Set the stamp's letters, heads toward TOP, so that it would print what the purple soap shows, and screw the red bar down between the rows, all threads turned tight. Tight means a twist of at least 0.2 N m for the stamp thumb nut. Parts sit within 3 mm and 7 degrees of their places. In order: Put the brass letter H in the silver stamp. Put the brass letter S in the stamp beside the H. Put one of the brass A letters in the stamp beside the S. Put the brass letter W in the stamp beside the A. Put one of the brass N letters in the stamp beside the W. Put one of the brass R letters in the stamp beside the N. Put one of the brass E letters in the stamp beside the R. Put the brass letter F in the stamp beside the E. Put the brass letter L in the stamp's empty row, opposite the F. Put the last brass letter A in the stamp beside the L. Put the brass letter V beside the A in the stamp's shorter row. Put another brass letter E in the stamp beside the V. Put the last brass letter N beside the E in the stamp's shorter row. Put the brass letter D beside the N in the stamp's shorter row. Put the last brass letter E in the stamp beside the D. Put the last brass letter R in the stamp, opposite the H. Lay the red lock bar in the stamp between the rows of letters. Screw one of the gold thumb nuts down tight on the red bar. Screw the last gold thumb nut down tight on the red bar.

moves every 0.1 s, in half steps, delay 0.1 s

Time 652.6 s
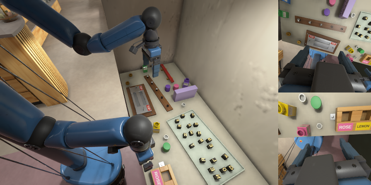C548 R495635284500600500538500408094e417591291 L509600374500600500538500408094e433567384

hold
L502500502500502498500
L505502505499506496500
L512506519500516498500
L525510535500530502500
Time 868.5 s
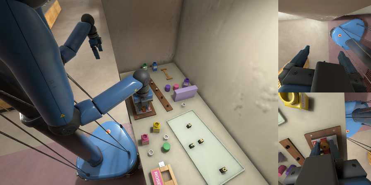C548 R498648349500600500405500470033e434589300 L419625457501600501501501400094e383590389

R500500500500384500500
R500500500500384500500
R500500500500384500500
R500500500500382500500
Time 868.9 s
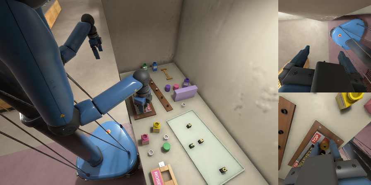C548 R498648349500600500463500407033e434588300 L419625457501600501501501400094e383590389

R500498500500384500500
R500498500500384500500
R500500500500384500500
R500500500500384500500
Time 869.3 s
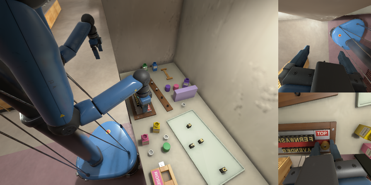C548 R498648349500600501549500413033e434588300 L419625457501600501501501400094e383590389

R500500500500384500500
R500500500500384500500
R500500500500384500500
R500498500500384498500
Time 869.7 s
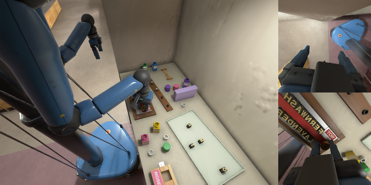C548 R498648349500600501598500482033e434589300 L419625457501600501501501400094e383590389

R500498500500384498500
R500500500500384500500
R500500500500384500500
R500500500500382500500
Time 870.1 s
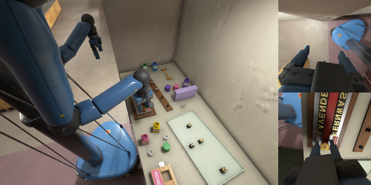C548 R498648349500600500576500564033e434589300 L419625457501600501501501400094e383590389

R500500500500390500500
R500500500500406500500
R500500498500432500467
R500500498500468500500
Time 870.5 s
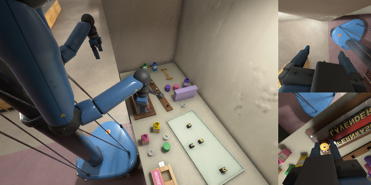C548 R498648349500600500505500600033e434589300 L419625457501600501501501400094e383590389

hold
hold
hold
hold
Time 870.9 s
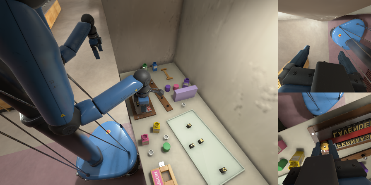C548 R498648349500600500491500600026e434589300 L419625457501600501501501400094e383590389

R500498500500520500500
R500498500500554500500
R500498500500584500500
R500498500500602500500
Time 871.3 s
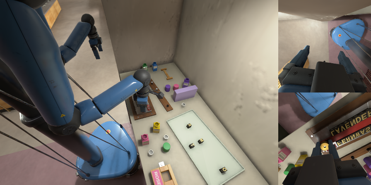C548 R498648349500600500519500598026e434589300 L419625457501600501501501400094e383590389

R500500500500612500500
R500500500500616500500
R500500500500616500500
R500500500500616500500
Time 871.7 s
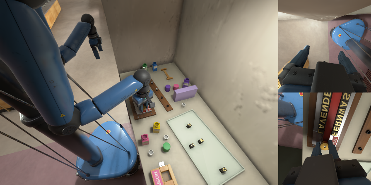C548 R498648349500600500586500551026e434589300 L419625457501600501501501400094e383590389

R500500500500616500500
R500500500500616500500
R500500500500618500500
R498500500500618500500
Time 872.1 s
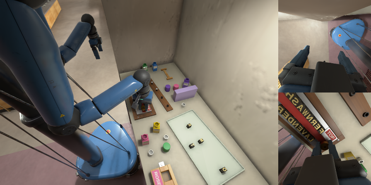C548 R498648349500600501594500466026e434589300 L419625457501600501501501400094e383590389

R498500500500616500500
R498500500500616500500
R498500500500616502500
R498500500500616502500
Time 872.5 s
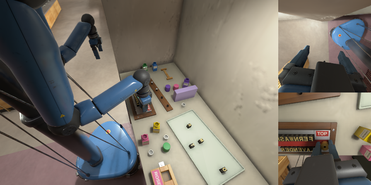C548 R498648349500600500533500406026e434588300 L419625457501600501501501400094e383590389

R498500500500616500500
R498500500500616500500
R498500500500618500500
R498500500500618500500
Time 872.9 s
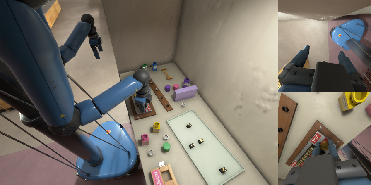C548 R498648349500600500448500415026e434589300 L419625457501600501501501400094e383590389

R498500502500616500500
R498500502500616500500
R498500502502616500500
R498500502502616500500
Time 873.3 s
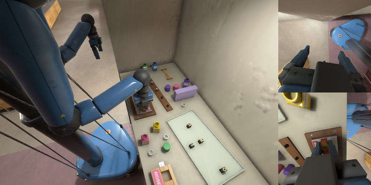C548 R498648349500600500401500486026e434589300 L419625457501600501501501400094e383590389

R500500502500608500500
R500500502500596500500
R500500502500568500500
R500500502500532500500
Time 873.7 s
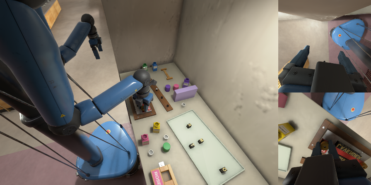C548 R498648349500600500419500558026e434589300 L419625457501600501501501400094e383590389

hold
hold
R500500502500498500510
R500500502500498500507
hold
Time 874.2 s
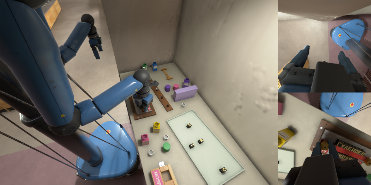C548 R498648349500600500424500565026e434589300 L419625457501600501501501400094e383590389

hold
R500498500500494500500
R500498500500468500500
R500500498500436500500
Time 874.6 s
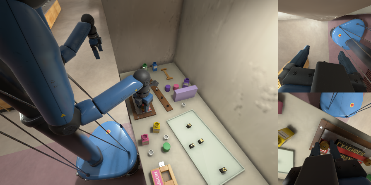C548 R498648349500600500422500563033e434589300 L419625457501600501501501400094e383590389

R500500498500412500500
R500500500500398500500
R500500500500392500500
R500500500500392500500
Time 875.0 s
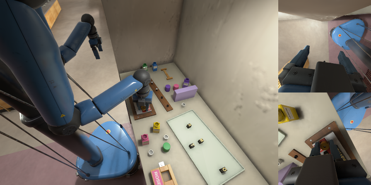C548 R498648349500600500400500507033e434589300 L419625457501600501501501400094e383590389

R500500500500392500500
R500498500500392500500
R500498500500392500500
R500500500500392502500
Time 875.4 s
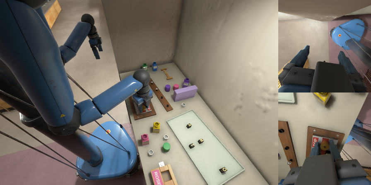C548 R498648349500600500427500431033e434589300 L419625457501600501501501400094e383590389

R500500500500390502500
R500500500500392500500
R500500500500392500500
R500500500500392500500
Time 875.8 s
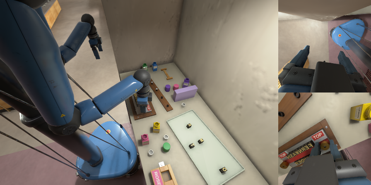C548 R498648349500600500501500400033e434589300 L419625457501600501501501400094e383590389

R500500500500392500500
R500500500500392500500
R500500500500392500500
R500498500500392500500
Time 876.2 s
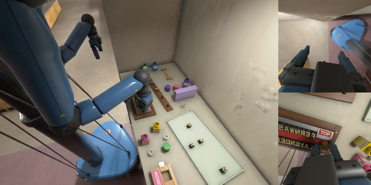C548 R498649349500600500574500433033e434589300 L419625457501600501501501400094e383590389

R500498500500392500500
R500500500500390500500
R500500500500390500500
R500500500500394500500
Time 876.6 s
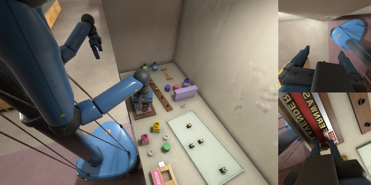C548 R498648349500600500600500509033e434589300 L419625457501600501501501400094e383590389

R500500500500406500500
R500500500500422500467
R500498500500454500500
R500498500500484500500
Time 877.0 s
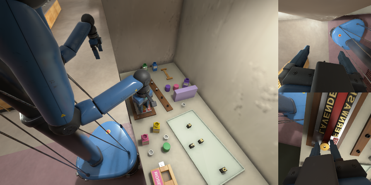C548 R498649349500600500570500572033e434589300 L419625457501600501501501400094e383590389

hold
R500500500
hold
R500500500502506500500
